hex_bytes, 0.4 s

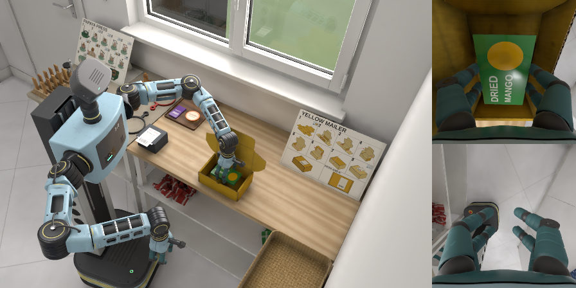R -156 1292 674, 0 100 0, -31 0 -95, 32, tips 19 -24 131, 19 24 131, -19 23 131, -19 -24 131. L 88 1422 1163, 0 100 0, -53 0 -85, 74, tips 19 45 131, 19 -45 131, -19 -45 131, -19 45 131. Base. Camera 1492, 2 72 69, 100 -3 0

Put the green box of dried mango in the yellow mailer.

800800800800800800B7C80080080080080080080080080080080080080280A9CF800800800780800800800800800800800800800800800800800800800
